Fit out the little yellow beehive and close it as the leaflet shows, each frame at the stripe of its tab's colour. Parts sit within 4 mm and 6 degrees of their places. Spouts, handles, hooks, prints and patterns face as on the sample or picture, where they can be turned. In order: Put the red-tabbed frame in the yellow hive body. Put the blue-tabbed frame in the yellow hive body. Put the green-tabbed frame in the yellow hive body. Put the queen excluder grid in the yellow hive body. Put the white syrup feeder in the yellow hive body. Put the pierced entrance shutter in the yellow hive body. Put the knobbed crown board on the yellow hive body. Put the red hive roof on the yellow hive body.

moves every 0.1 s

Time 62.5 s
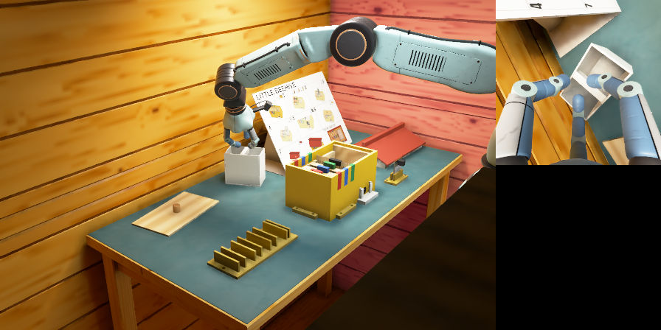C523 R496635614515585551476553418026t500479646i518511647m482511646e561553548

hold
hold
R499507500
R499513500501500500500
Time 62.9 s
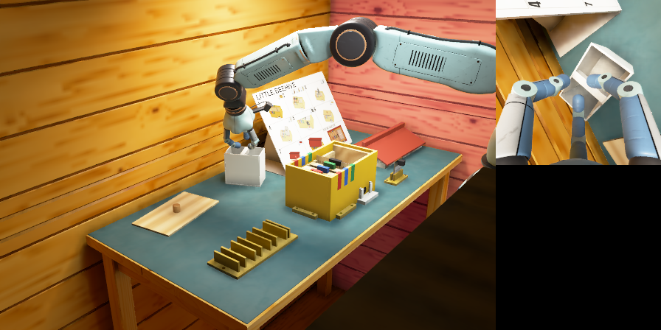C523 R496636614514585551476553418026t500479646i518511647m482511646e561553548

R499516500
R500513500
R500508500
R500503500
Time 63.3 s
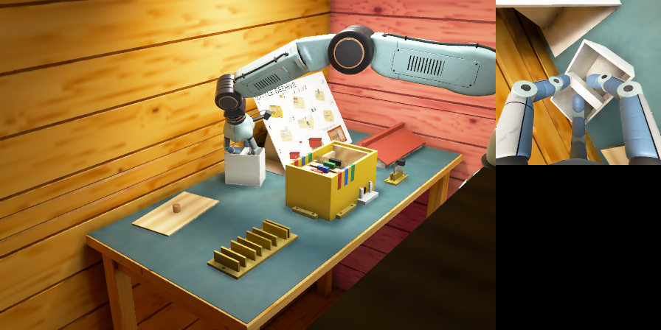C523 R496642614514584552476554419026t500479646i518511647m482511646e560557548

hold
hold
Ri494496500m507496500
hold
hold
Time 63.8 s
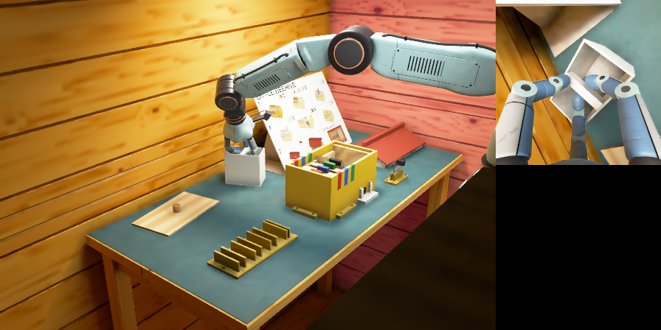C523 R496642614514584552476554419021t500479646i515509647m486509647e560557548

Ri497498500
Ri496498499m503498499
Ri494497498m504498499
Ri492497498m505498499
Ri492497497m506498498
Ri491497497m508498498
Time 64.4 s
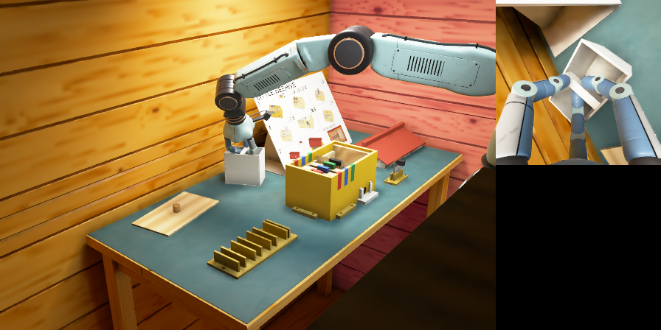C523 R496642614514584552476554419017t500479646i512506647m487506648e560557548

Ri491498495m509499496
hold
hold
R500496500
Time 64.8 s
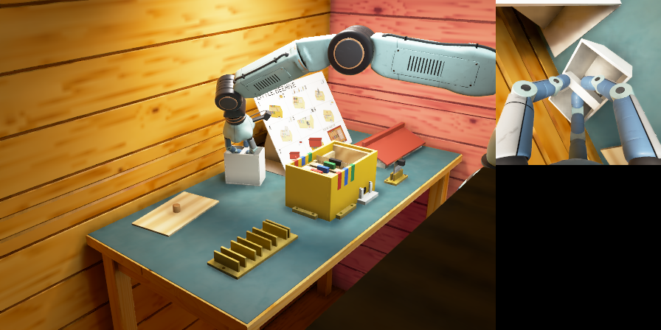C523 R496641614514584552476554419016t500479646i512506647m487506647e560557548

R500489500
R501478500500501500500
R502468499
R506459498500503500500
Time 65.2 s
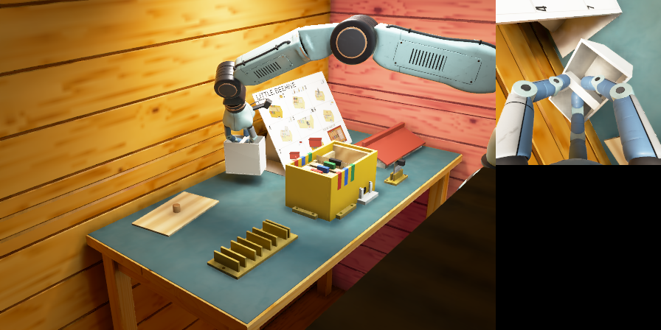C523 R496631614515584552475554419016t500479646i512506647m487506647e561551548

R511453497500504500500
R520455494500506500500
R529459492500508500500
R537467489499509499500
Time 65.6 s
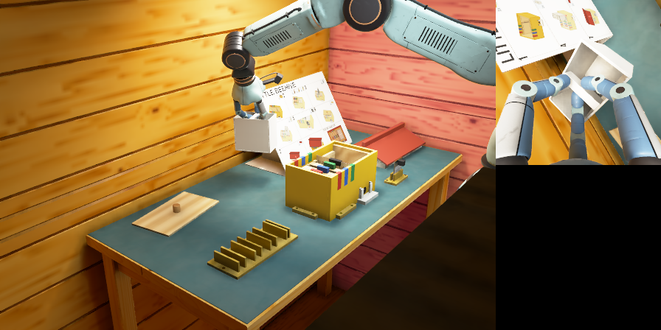C523 R506612611519584550467554422016t500479646i512506646m487506647e567533546

R543476487499509499500
R547484486500509499500
R550489485500510500500
R550494485499510500500
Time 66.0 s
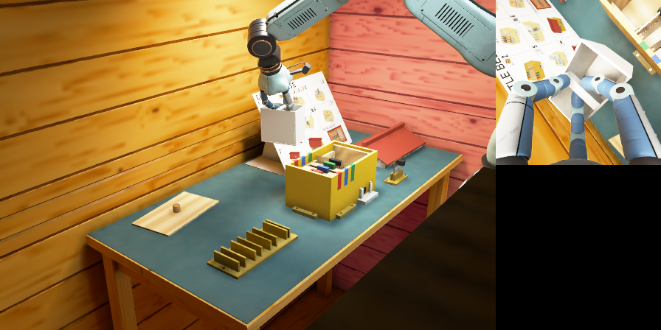C523 R527606605525585547457553427016t500479646i512506646m487506647e578514542

R551497486499510499500
R553499486499510499500
R552501485499509499500
R551502485500509499500
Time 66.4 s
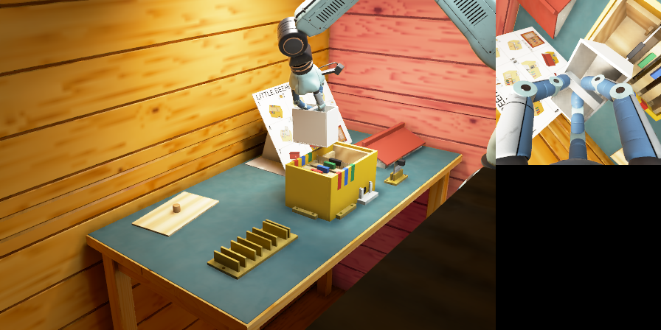C523 R550605598532585543448553433016t500479646i512506646m487506647e589502539

R548502486500508499500
R540503488499506500500
R533504490499504500500
R521504494
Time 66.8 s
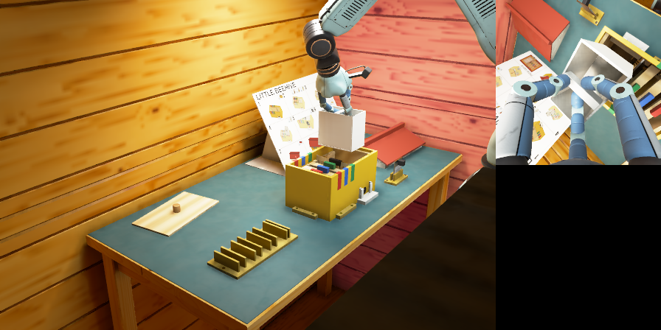C523 R566607593535585540443553437016t500479646i512506646m487506647e598495536

R512503497500501499500
R505502498
R502502499
hold
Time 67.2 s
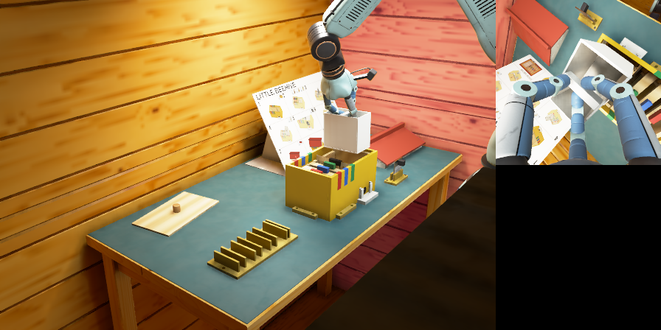C523 R568608592535585540443553438016t500479646i512506646m487506647e599494536

hold
hold
R499503499501500501500
R499507498502500502500
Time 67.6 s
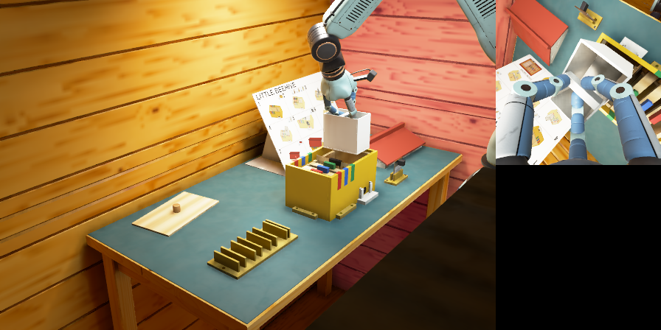C523 R568609592535585541442553438016t500479646i512506646m487506647e599495536

R499512498502499503500
R500515499502499502500
R501514500
R501510501
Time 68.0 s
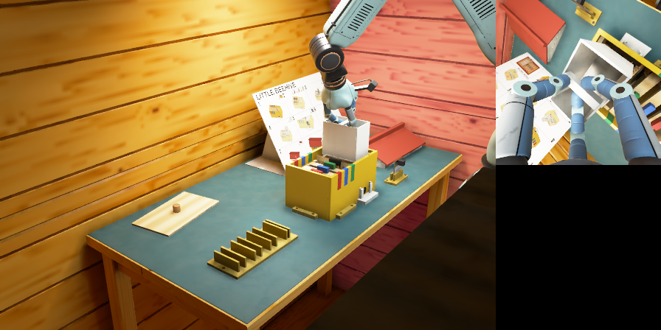C523 R568615592533584543442554439016t500479646i512506646m487506647e597496536

R501505501
R501503500
hold
R500500500
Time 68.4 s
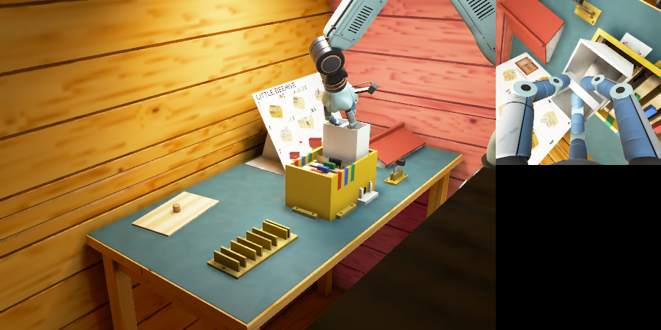C523 R568616592533584543442554439016t500479646i512506646m487506647e596497537

hold
hold
R500503500
R500507500
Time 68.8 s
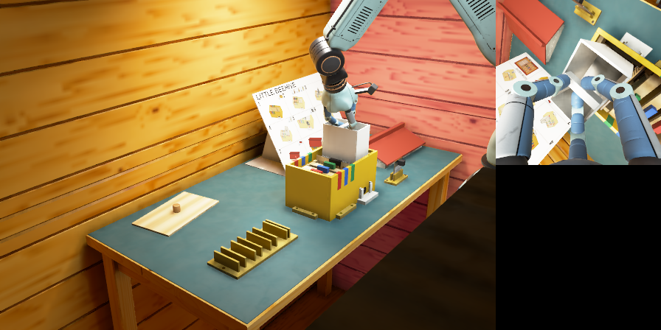C523 R568617592533584543442554439016t500479646i512506646m487506647e596497537

R501513501
R502517502
R501519502
R500522500
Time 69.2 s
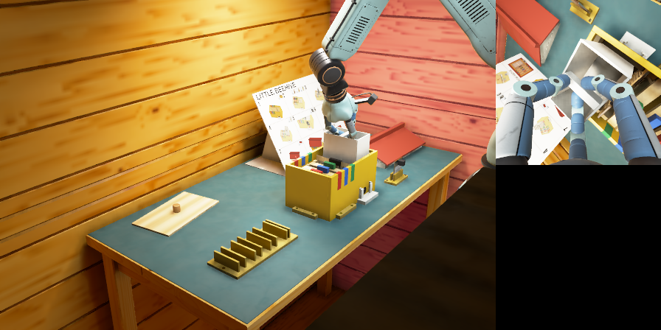C523 R569624593533584543442554439016t500479646i512506646m487506647e592501540

R499528499
R500532499
R500529500
R500522500
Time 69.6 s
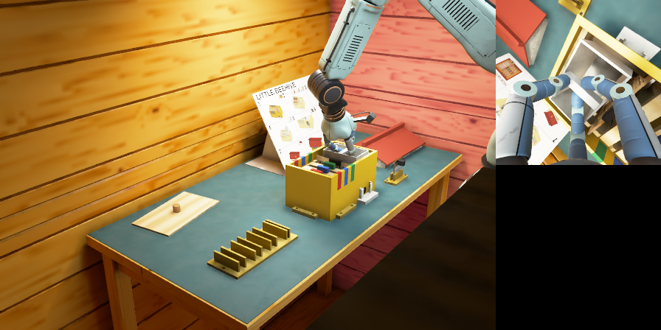C523 R569637593533584543442554439016t500479646i512506646m487506647e585508544

R500513500
R500506500
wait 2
Ri500501500m501501500
R500499500m501500500
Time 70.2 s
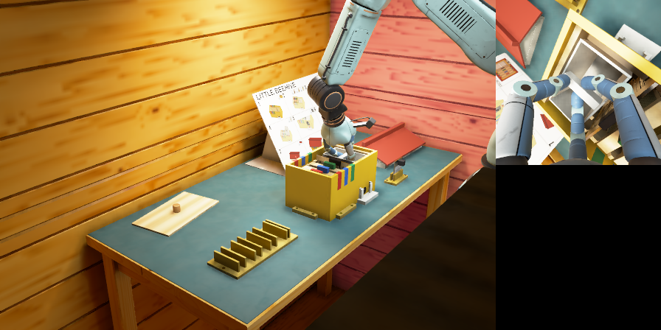C523 R568639593533584543442554439017t500479646i513506647m487506647e583510545

Rt500499500i501500500m499500500
R500498500t500496500i502501500m498501500
R500495500t500499500m498502500
R500491500t500501500
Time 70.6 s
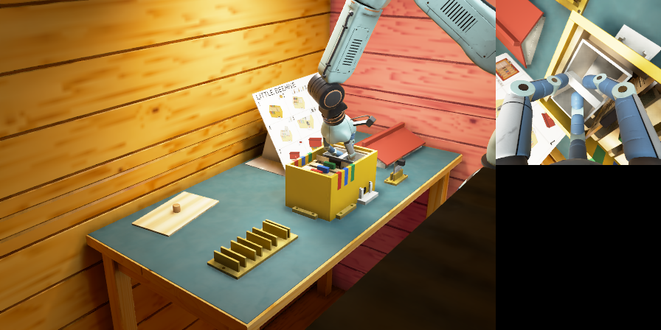C523 R568637593532584543442554439021t500477646i515507647m485507647e584510544

R500481500i504503500m495503500
R500473500i504503500m496503499
R500474500i503503500
R500481500
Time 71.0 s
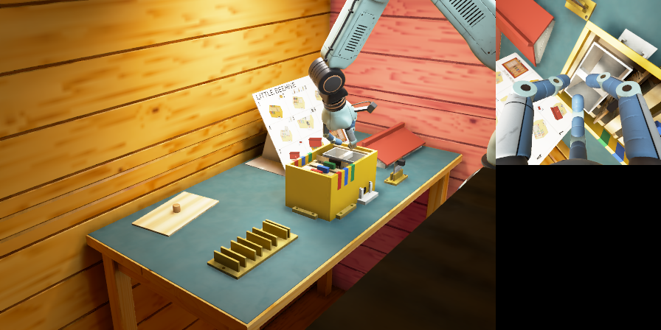C523 R569627592532584543442553439026t500479646i518510647m481510647e589504541

R500491500m500501500
hold
R500500500
hold
B499500500
B492501500
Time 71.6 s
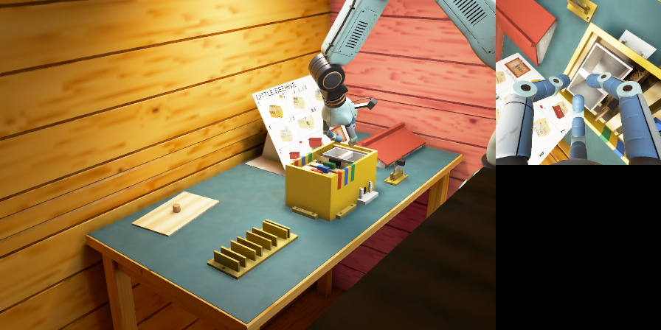C523 R569626592533584543442554439026t500479646i518510647m481511647e590502541

B478501500
B463501500
B451501500
B444502500
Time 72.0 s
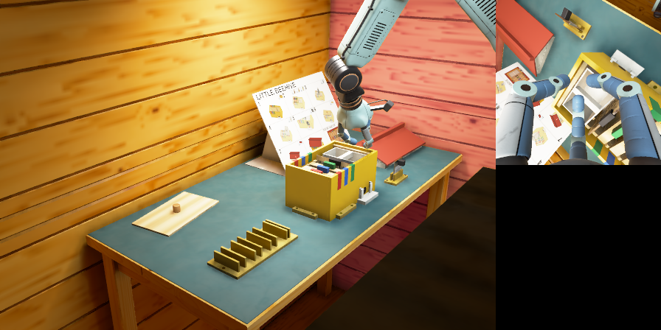C523 R581626586533584543442554439026t500479646i518510647m481511647e603502534

B442502500
B446502500
B455501500
B468501500
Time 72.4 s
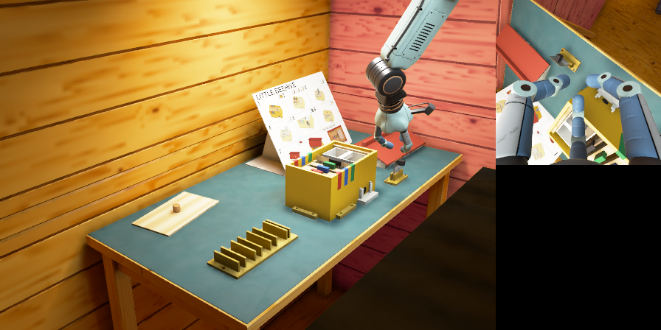C523 R603626575532584543442554439026t500479646i518510647m481511647e624502524

B483500500
hold
hold
hold
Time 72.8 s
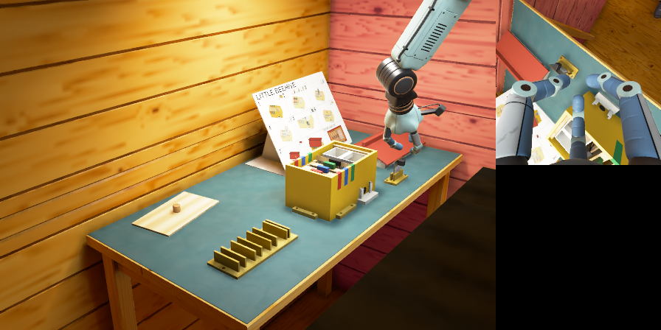C523 R606626574532584543442554439026t500479646i518510647m481511647e628502522

hold
hold
hold
hold
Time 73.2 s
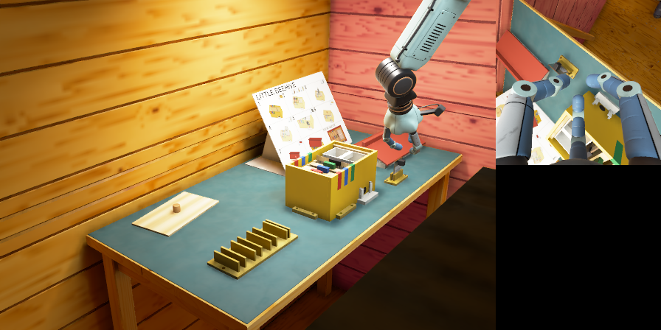C523 R606626574533584543442554439026t500479646i518510647m481511647e628502522

R500503502500502502500
R501505503499504506500
R501509505499508510500
R502512508498511513500
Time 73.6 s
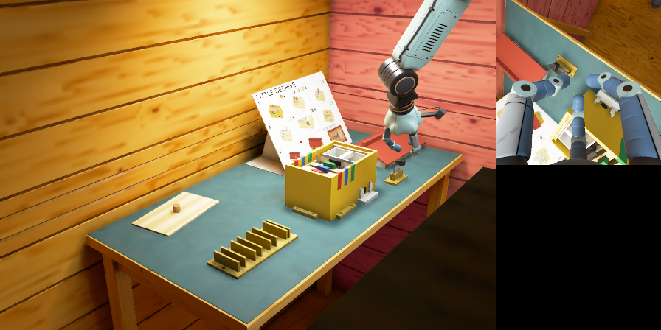C523 R606628575528587540434548443026t500479646i518510647m481511647e629502524

R502513509498512514500
R502512509498512514500
R502511509498512514500
R502511509498513514500
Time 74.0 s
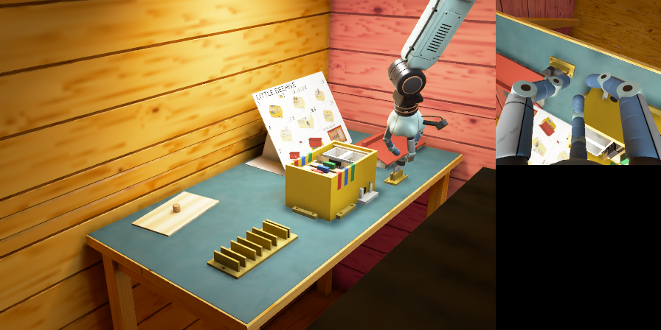C523 R607634579516593534416531455026t500479646i518510647m481511647e632503529

R502510509498513514500
R502510509498513514500
R502509509498513514500
R502508509498514514500
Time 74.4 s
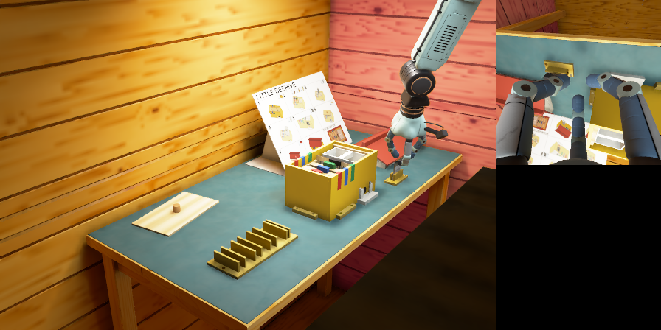C523 R607638583503596529404511473026t500479646i518510647m481511647e635503534

R503507509498514514500
R503507509498513514500
R504507510498513513500
R504506510498514513500
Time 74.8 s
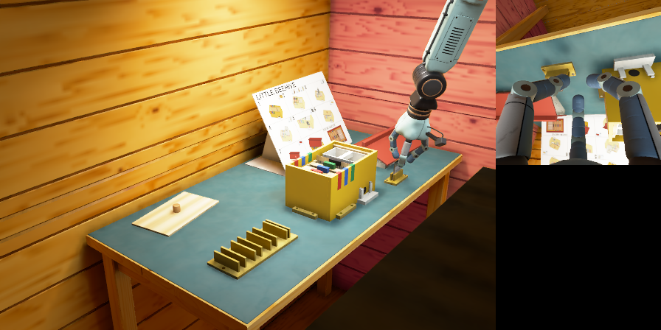C523 R608642587489596527401491493026t500479646i518510647m481511647e638504539

R505506510497514513500
R505506510498514513500
R506505510498514513500
R506504510498514513500
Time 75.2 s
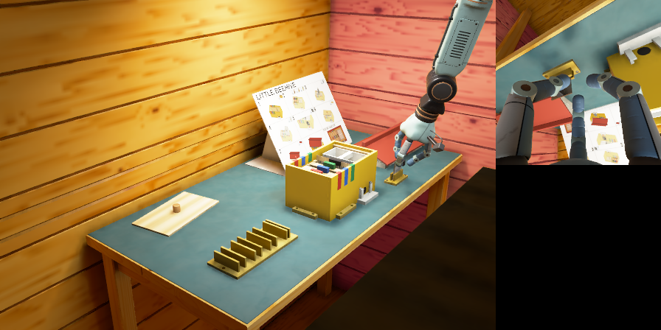C523 R610644591476593528405471515026t500479646i518510647m481511647e641506544

R507504510497514512500
R508504510497514512500
R509503510497514513500
R510503510497514513500
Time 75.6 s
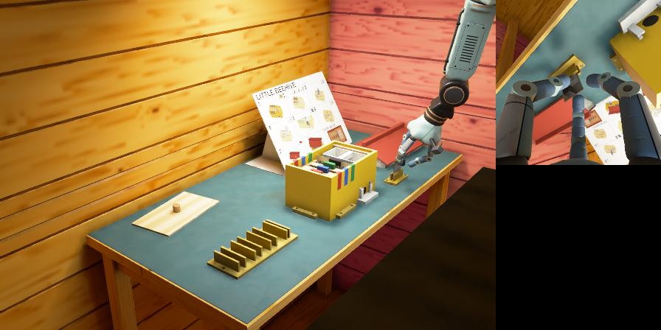C523 R613646596465589531418456536026t500479646i518510647m481511647e645508550

R510503510497514512500
R510503509498514512500
R509503507498511510500
R507502506499508507500
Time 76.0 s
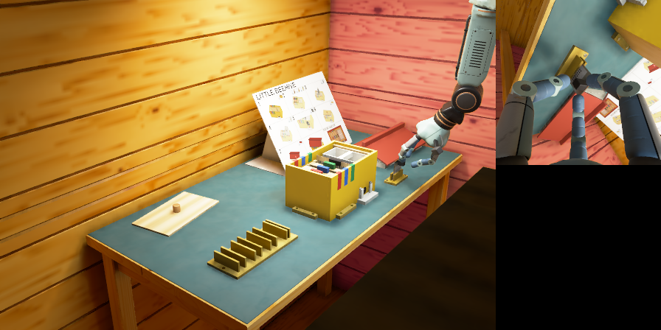C523 R617647599457583535435445552026t500479646i518510647m481511647e649511555

R505501504499505504500
R503500502500503502500
R501500500500501501500
hold
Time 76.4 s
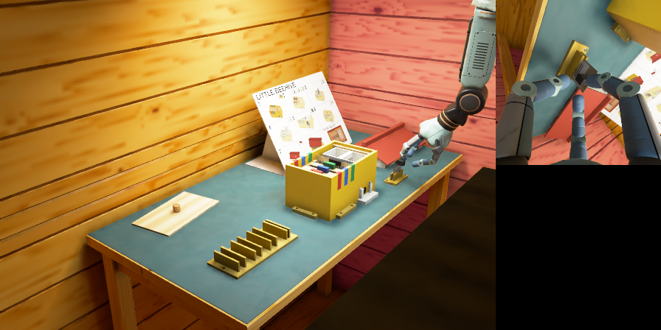C523 R618647601455581537441442556026t500479646i518510647m481511647e650512556

hold
hold
R497505502501500500500
R494511504
